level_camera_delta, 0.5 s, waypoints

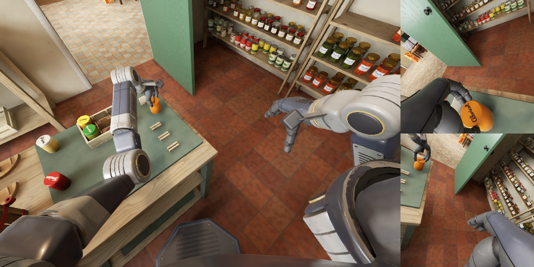R 215 380 269, 0 100 0, -18 0 98, 96, tips 15 -12 123, 21 106 124, 4 106 125, -13 107 122, -28 104 102. L -221 563 571, 0 100 0, -8 0 -100, 46, tips 15 -15 124, 24 -76 125, 6 -75 125, -10 -40 63, -21 -39 57. Base. Camera 1429, 0 83 56, 100 0 0

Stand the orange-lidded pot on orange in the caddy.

R499500500500500500500 L476425495500500500485t501487498i499508499m500505499r500499495l500499496 B500500500
